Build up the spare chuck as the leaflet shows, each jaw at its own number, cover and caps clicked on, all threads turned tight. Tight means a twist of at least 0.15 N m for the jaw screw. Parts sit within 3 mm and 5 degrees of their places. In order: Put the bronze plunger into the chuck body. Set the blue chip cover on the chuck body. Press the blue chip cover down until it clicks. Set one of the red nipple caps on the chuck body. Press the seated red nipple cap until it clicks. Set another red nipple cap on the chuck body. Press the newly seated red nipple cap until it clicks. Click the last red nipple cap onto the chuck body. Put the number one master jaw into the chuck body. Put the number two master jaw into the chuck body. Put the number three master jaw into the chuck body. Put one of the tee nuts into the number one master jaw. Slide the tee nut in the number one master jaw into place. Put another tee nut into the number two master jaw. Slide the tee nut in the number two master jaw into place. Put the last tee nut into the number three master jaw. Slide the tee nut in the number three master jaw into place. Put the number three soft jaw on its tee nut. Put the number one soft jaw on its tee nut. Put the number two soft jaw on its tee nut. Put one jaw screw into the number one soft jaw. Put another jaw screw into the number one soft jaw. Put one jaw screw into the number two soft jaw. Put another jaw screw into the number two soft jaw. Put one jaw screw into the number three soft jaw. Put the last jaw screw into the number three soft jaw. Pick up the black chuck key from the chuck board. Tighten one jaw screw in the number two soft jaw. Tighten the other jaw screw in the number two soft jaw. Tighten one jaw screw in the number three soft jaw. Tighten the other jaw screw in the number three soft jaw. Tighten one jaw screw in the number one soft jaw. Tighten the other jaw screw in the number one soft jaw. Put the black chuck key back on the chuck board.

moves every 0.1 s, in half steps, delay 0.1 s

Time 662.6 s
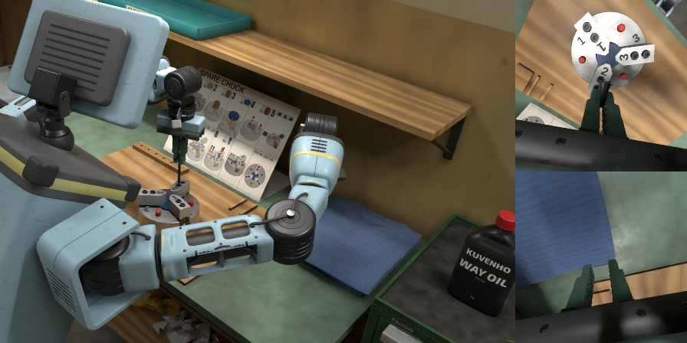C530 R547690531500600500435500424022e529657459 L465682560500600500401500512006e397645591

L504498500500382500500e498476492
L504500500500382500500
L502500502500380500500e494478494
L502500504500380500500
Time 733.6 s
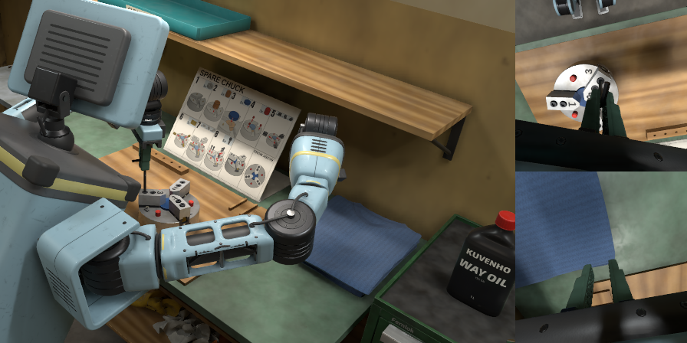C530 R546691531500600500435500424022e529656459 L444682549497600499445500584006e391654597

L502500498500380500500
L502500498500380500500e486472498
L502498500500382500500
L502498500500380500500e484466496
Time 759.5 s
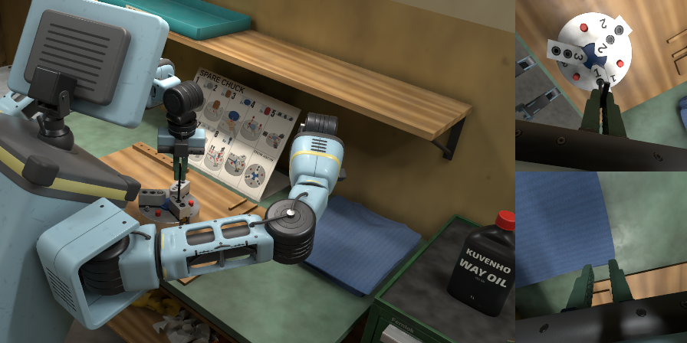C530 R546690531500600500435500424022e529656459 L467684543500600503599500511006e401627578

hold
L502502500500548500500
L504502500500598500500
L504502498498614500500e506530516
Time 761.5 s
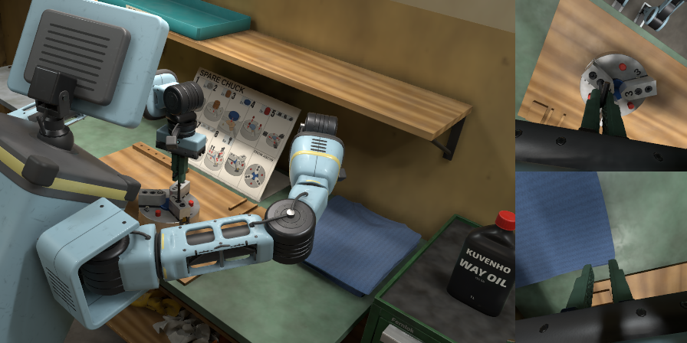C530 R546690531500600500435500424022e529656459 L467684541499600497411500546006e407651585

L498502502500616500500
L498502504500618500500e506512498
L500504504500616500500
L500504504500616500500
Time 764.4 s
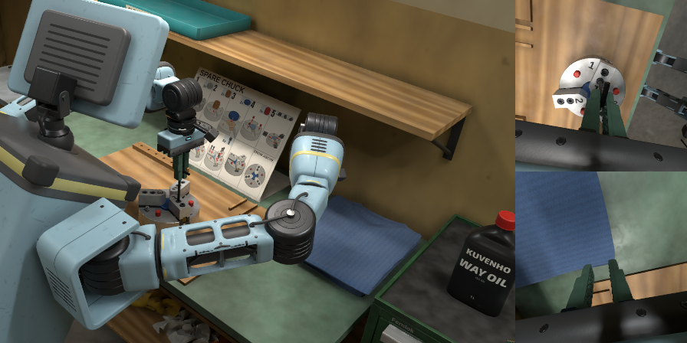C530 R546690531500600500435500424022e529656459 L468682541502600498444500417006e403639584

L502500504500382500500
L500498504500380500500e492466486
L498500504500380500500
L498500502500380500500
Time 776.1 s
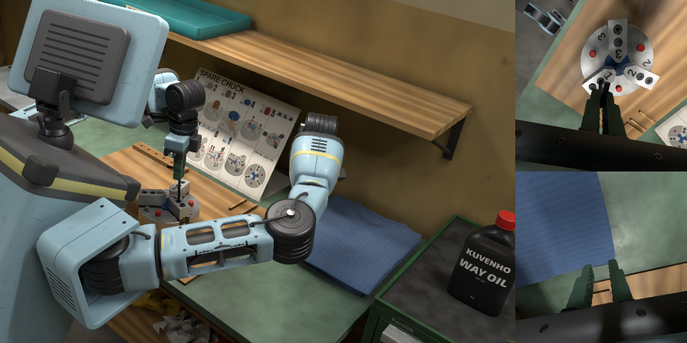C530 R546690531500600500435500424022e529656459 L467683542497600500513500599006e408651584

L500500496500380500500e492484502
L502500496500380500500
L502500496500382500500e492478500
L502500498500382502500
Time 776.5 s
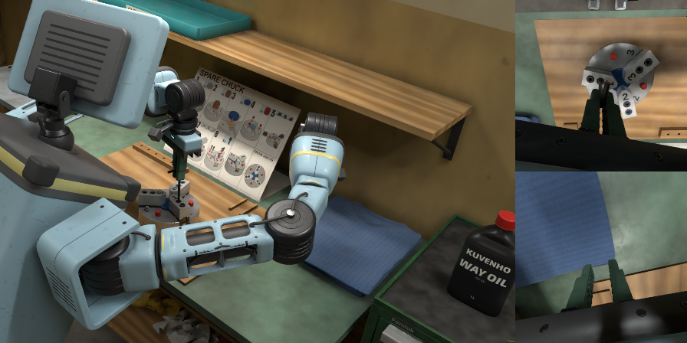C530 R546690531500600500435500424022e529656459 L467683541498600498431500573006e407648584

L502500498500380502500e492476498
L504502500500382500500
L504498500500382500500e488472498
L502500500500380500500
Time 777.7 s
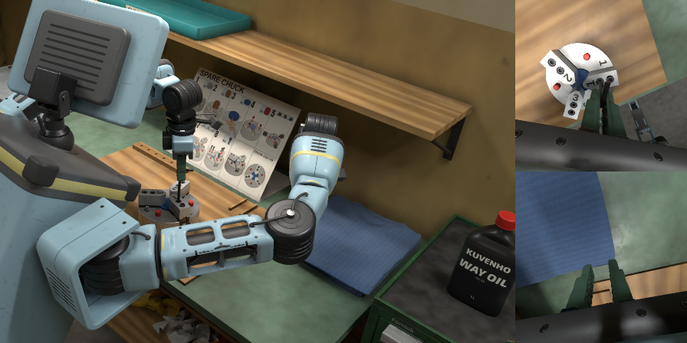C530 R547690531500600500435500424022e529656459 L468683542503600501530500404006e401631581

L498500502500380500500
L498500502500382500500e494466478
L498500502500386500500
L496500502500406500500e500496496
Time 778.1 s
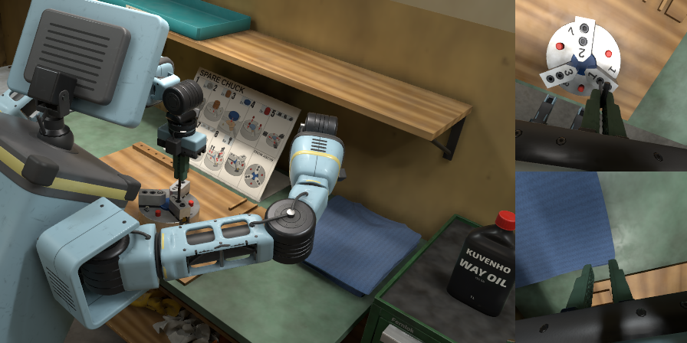C530 R546690531500600500435500424022e529656459 L468683542501600503593500464006e400624576

L498504500500432500500e506524514
L498508500500464500500e508530518
L500508500e506522512
L500506500500506500500
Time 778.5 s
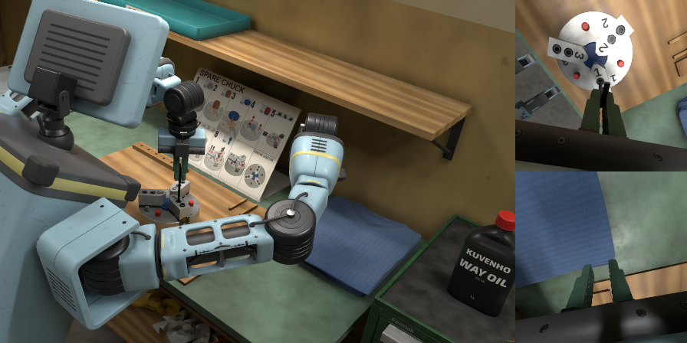C530 R546690532500600500435500424022e529656459 L468684542500600503599500516006e400626577

L500506500500514500500
hold
hold
L500502500500496502500
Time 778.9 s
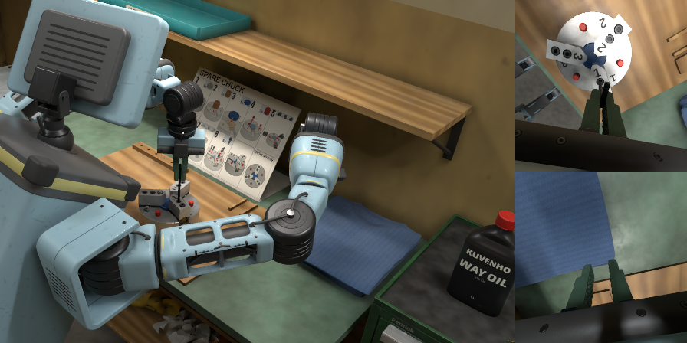C530 R546690531500600500435500424022e529656459 L468684542500600503599500511006e401627578

L500500500500492502500
L500500500500490500500
L500502502
hold
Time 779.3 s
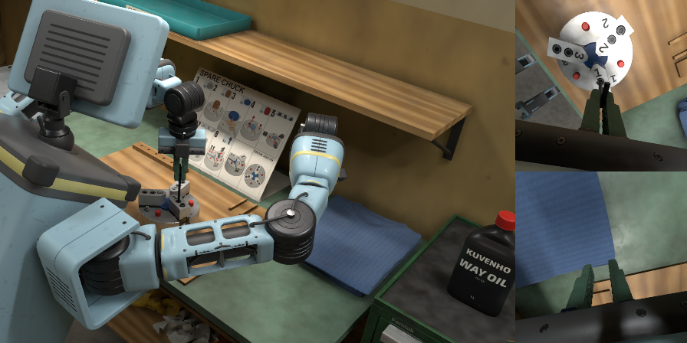C530 R547690531500600500435500424022e529656459 L468684542499600503599500516006e401627578

L502502502500504500500
L500502502500506500500
L498502502
L498502500500498500500
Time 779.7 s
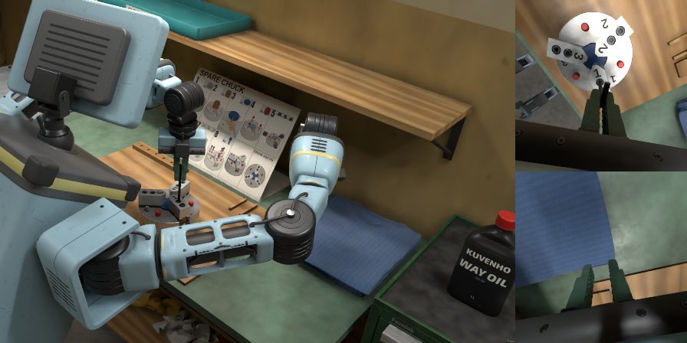C530 R546690531500600500435500424022e529656459 L468684543499600503599500514006e401627578

L500500500500492500500
L502502500500502500500
L502502500500514500500
L500502498500512500500
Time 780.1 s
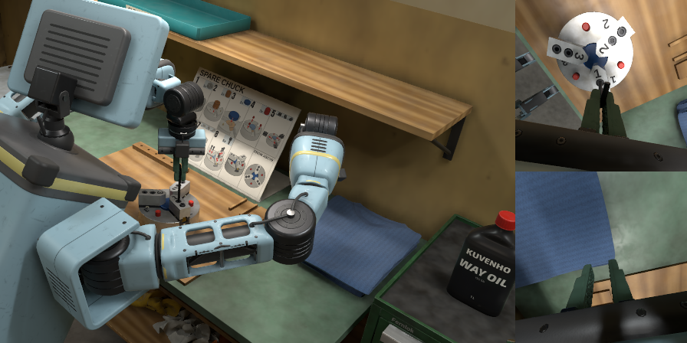C530 R546690531500600500435500424022e529656459 L468684543500600503599500515006e401628579

hold
hold
hold
L502500500500548500500
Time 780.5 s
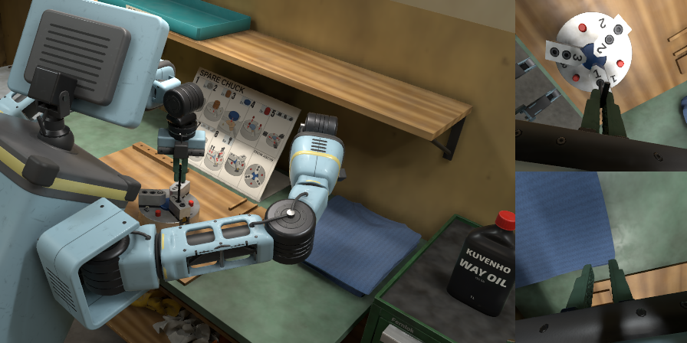C530 R546690531500600500435500424022e529656459 L468685543500600503599500510006e401628579

L504500500500596500500e506524512
L504500498498614500500
L504500498498614500500e504528514
L502502498500614500500
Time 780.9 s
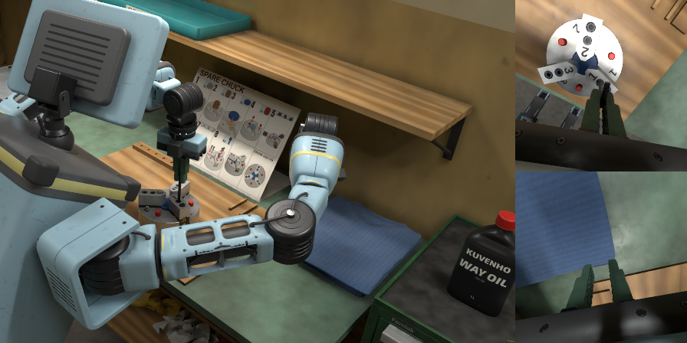C530 R546690531500600500435500424022e529656459 L468685542501600503589500455006e402633581

L502502496500616500500
L500502496500616500500e504524510
L500502496500610500500
L500502496500592500500
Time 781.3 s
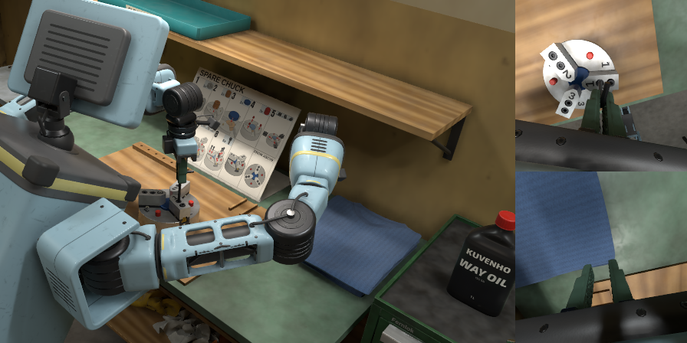C530 R546690531500600500435500424022e529656459 L469685542503600501524500403006e403638583

L500502498498570500500
L500502498498560500500
L498502498500558500500e502508502
L498502498500558500500
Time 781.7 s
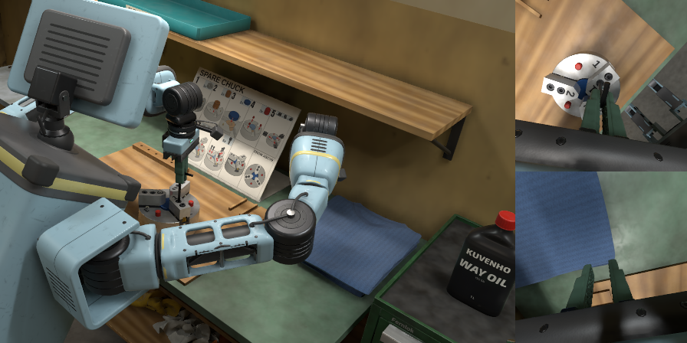C530 R546690531500600500435500424022e529656459 L469685542503600498466499406006e404643585

L498502498500558500500
L498502498500558500500
L498502498500556500500
L498502498500556500500e506506498
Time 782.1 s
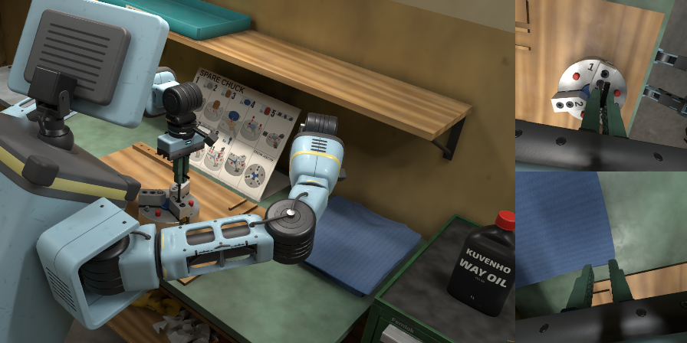C530 R546690531500600500435500424022e529656459 L468685541502600498429500429006e405645585

L498502500500558500500
L498502500500558500500
L498502500500558500500
L498502500500558500500
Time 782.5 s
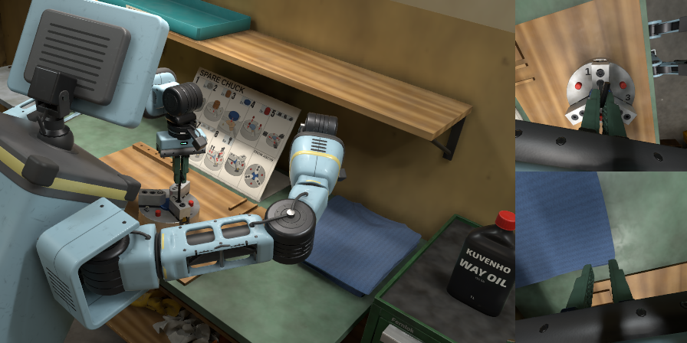C530 R546690531500600500435500424022e529656459 L468685541502600497406500465006e405648585

L498502500500558500500e506508498
L498502500500558500500e502498498
L498502500500556500500e496484498
L498502500500558500500
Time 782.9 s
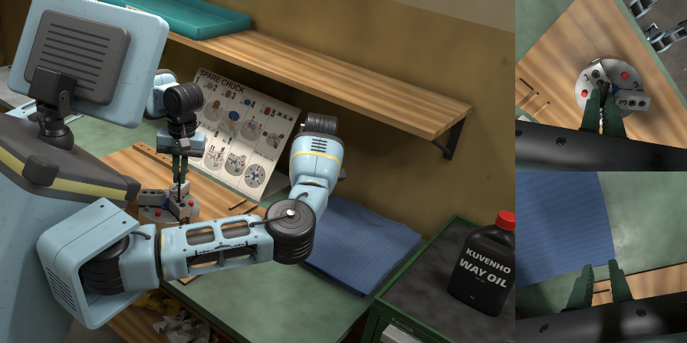C530 R546690531500600500435500424022e529656459 L467685541500600497400500509006e406649585

L498502502500558500500e500500500
L500502502500558500500
L500502502500558500500e504504498
L500502502500558500500e496486498
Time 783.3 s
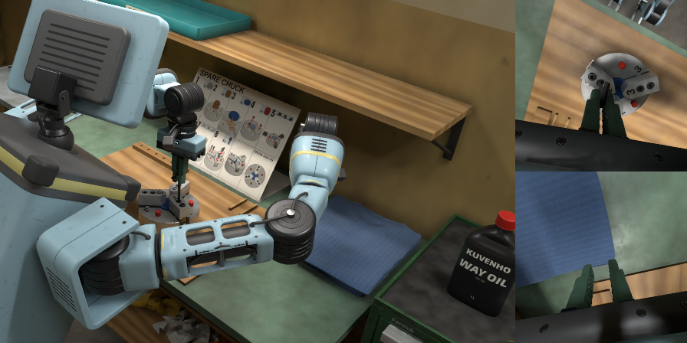C530 R546690531500600500435500424022e529656459 L467685541499600497413500550006e406648585

L498502502500558500500
L498502502500558500500
L500502502500556500500e502506500
L500502502500542500500
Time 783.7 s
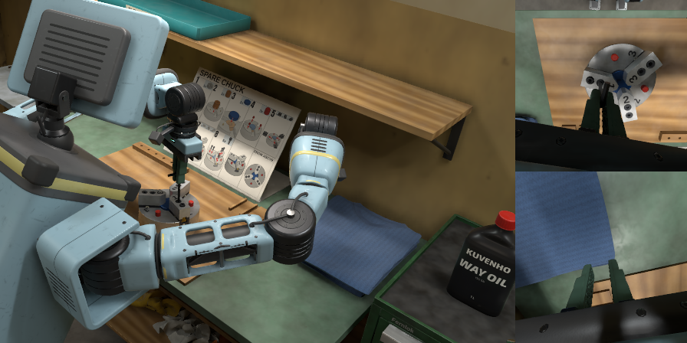C530 R546690531500600500435500424022e529656459 L467685542497600498443500582006e406647585

L500502500500528498500
L500502500500522498500
L500500500500492500500
hold
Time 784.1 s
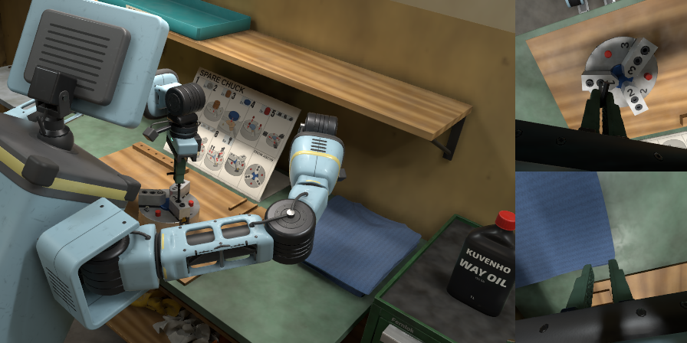C530 R546690531500600500435500424022e529656459 L467685542497600498464500593006e406648585

hold
hold
hold
L500488500500498500500e498484496
L500478500500494500500e494470494
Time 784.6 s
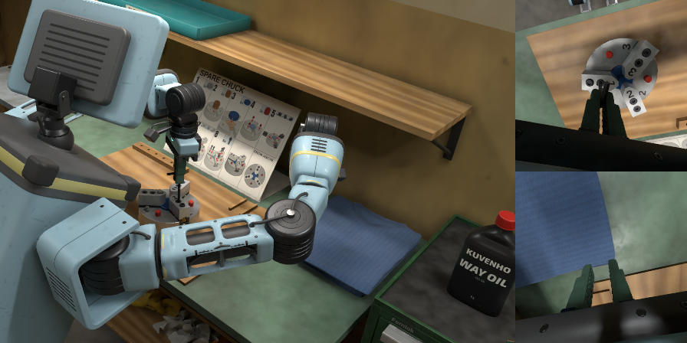C530 R546690531500600500435500424022e529656459 L467685542497600498458500591006e406648585

L500478500502484500500e492464492
L502486500500468500500e492470494
L504494498500436500500e494480496
L504498498500406500500
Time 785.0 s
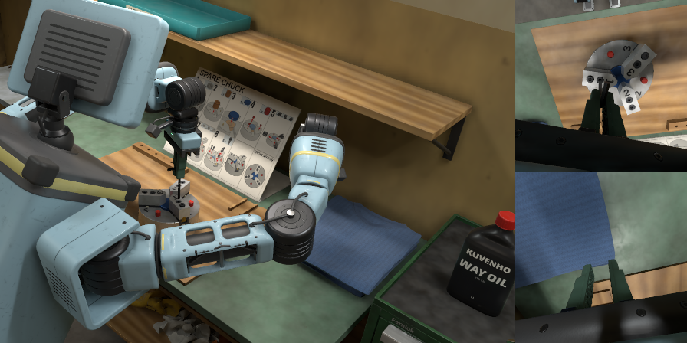C530 R546690531500600500435500424022e529656459 L467681542497600498446500584006e405641583

L504500498500394500500e492478496
L506500498500392500500
L506500498500394500500
L506500498500394502500
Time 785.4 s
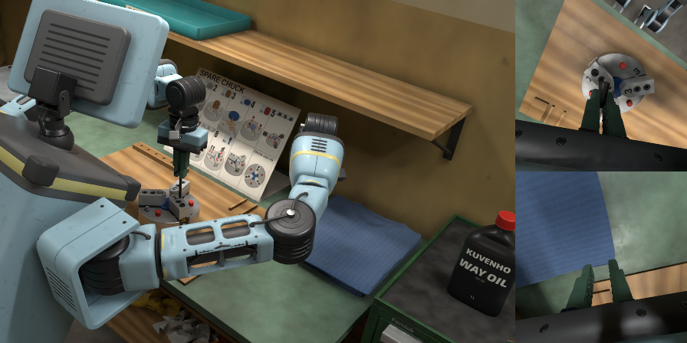C530 R546690531500600500435500424022e529656459 L468681541499600497403500525006e403637582

L508500500500394502500
L508500500500392500500e494474490
L506500502500390500500e490468488
L504498502502390500500
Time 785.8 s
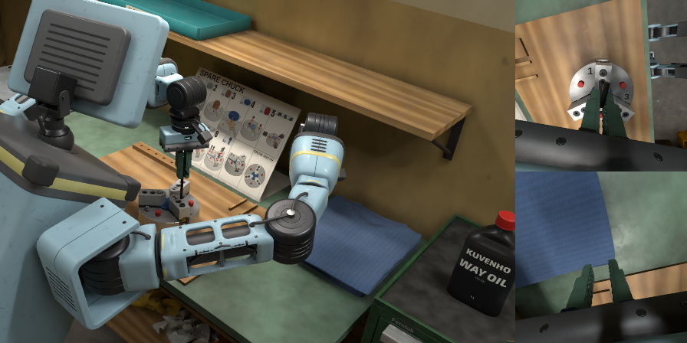C530 R547690531500600500435500424022e529656459 L470681541501600497415500447006e403633581

L504500502500390500500e496472484
L506500502500390500500
L504500502500390500500e496468478
L504500502500392500500
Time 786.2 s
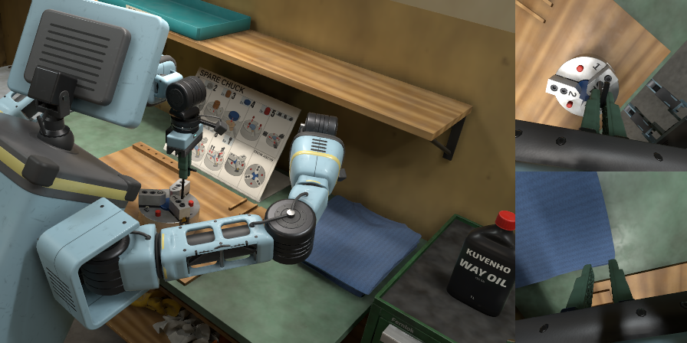C530 R546690531500600500435500424022e529656459 L471681541503600499482500402006e401627577

L504500504500390500500e496468474
L504500504500390500500
L502500504500390500500e497468470
L500500502500390500500
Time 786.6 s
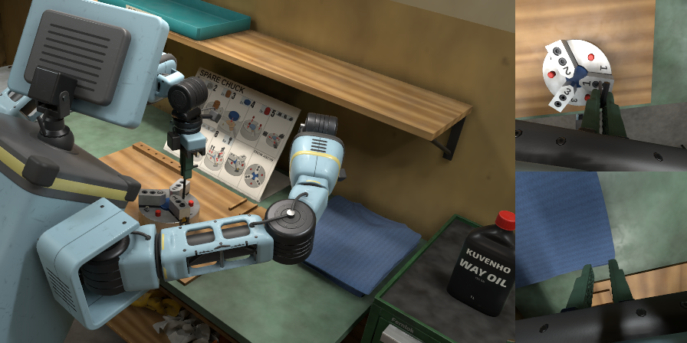C530 R546690531500600500435500424022e529656459 L472681542502600502560500420006e400620572

L498498502500392500500
L498500502500396500500e502486482
L498502500500412500500e504506502
L498504500500430500500e508524520
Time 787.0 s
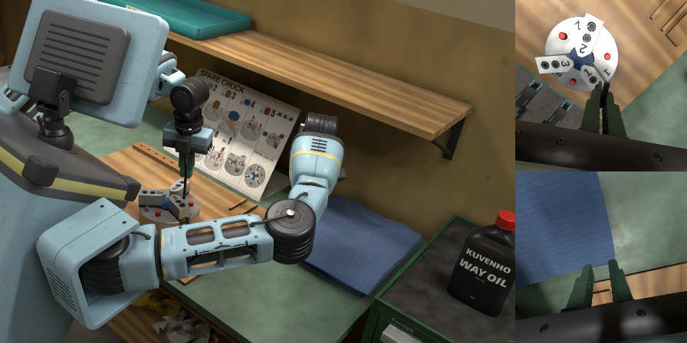C530 R546690531500600500435500424022e529656459 L471681542500600503599500488006e400615567

L498502502500458500500
L500500500500484500500
hold
hold
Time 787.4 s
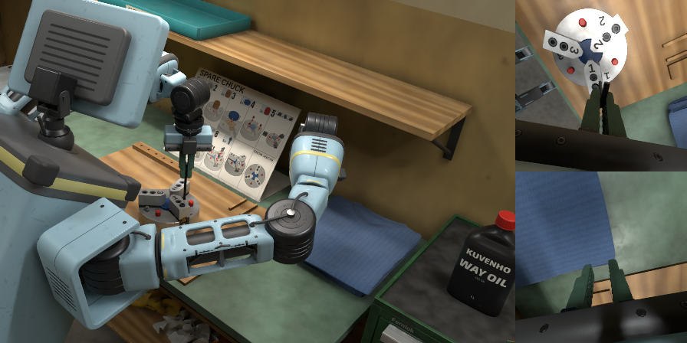C530 R546690532500600500435500424022e529656459 L471682542499600503597500522006e401618569

L498502488e506512508
L496502478500498500500e510520512
L496500480e508516510
L498500488e506512508
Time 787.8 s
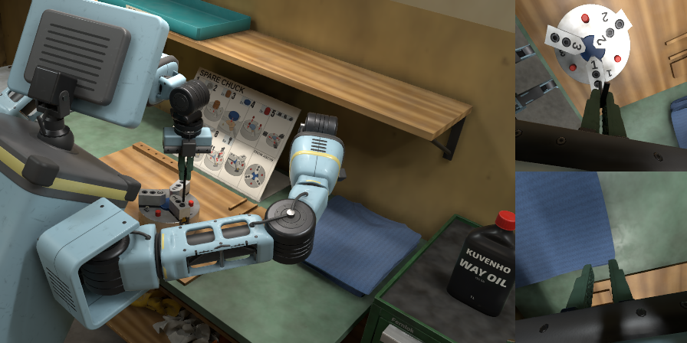C530 R546690532500600500435500424022e529656459 L471682540499600503597500523006e402620570

Le504512508
L500504500
L500506500e504516510
L500506500500502500500e506520512
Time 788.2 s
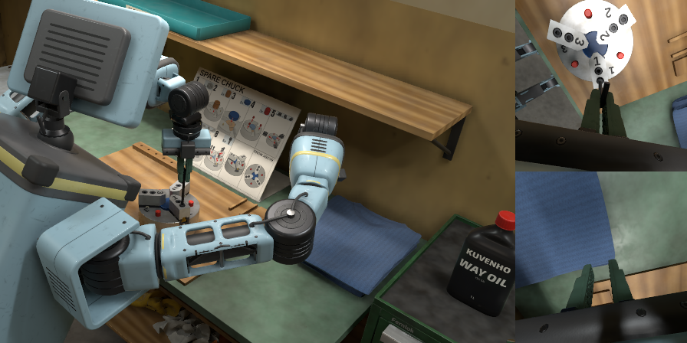C530 R546691531500600500435500424022e529656459 L470682538499600503597500523006e403622572

L500506500500512500500e508524514
L500504500500520500500
L500504500500514500500
hold
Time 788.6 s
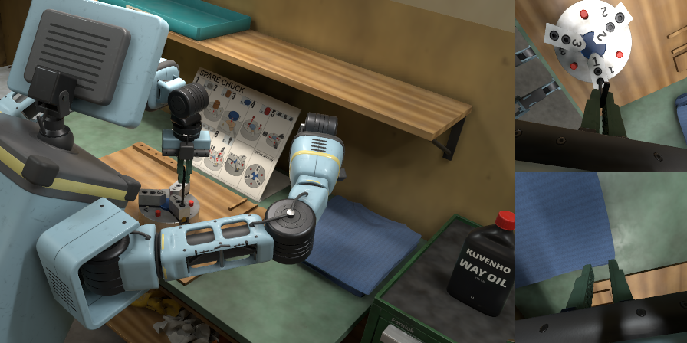C530 R546690531500600500435500424022e529656459 L470683538500600503599500516006e404626574

hold
hold
L502500500500550500500
L504500500500598500500
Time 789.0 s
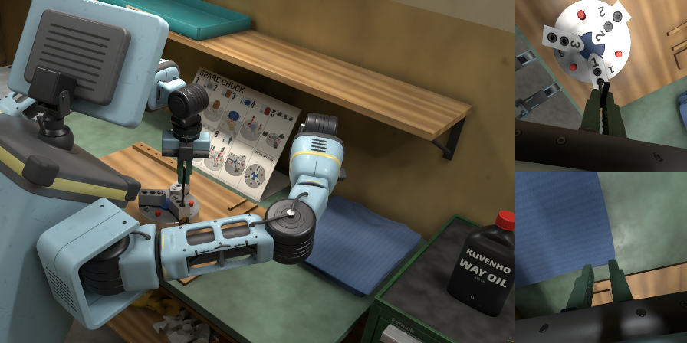C530 R546690531500600500435500424022e529656459 L470683538499600503599500514006e404627575

L504502500498616500500e506530516
L504502498498616500500
L502502496500616500500
L502502496500616500500e506528512
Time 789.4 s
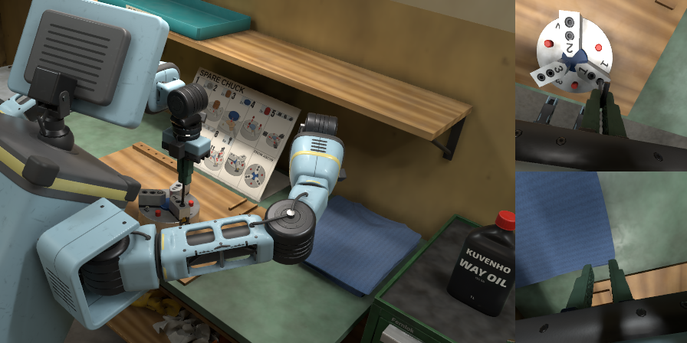C530 R546690531500600500435500424022e529656459 L471683538502600502579500438006e405633578

L502502496498616500500
L500502496498618500500e504524510
L500502496500618500500
L498502496500616500500
